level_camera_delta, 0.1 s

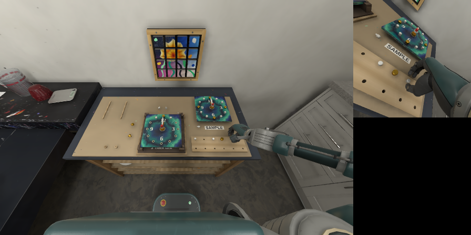R 312 606 300, -1 100 0, -1 0 100, 25, tips 15 27 125, 24 67 125, 6 68 125, -10 41 66, -22 39 60. Base. Head 0 54. Camera 1453, 0 81 59, 100 0 0

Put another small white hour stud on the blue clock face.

R500511500500500500494t500502500i500497500m500497500r500500501l501500500 B500500500
